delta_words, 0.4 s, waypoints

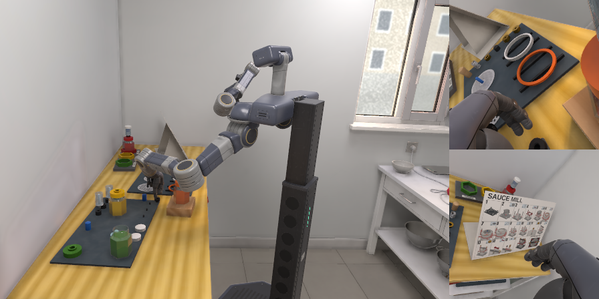R 50 337 1906, 0 100 0, -86 0 52, 96, tips 15 -12 123, 21 106 124, 4 106 125, -13 107 122, -28 104 102. L -274 686 1456, 0 100 0, -12 0 -99, 35, tips 15 -22 124, 24 -72 125, 6 -72 125, -10 -40 66, -22 -39 59. Base. Camera 739, 2 30 95, 100 -6 0

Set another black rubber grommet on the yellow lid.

R right 0 L down 25 close 1t500500500i500501500m500500499r501500500l500500500 B500500500
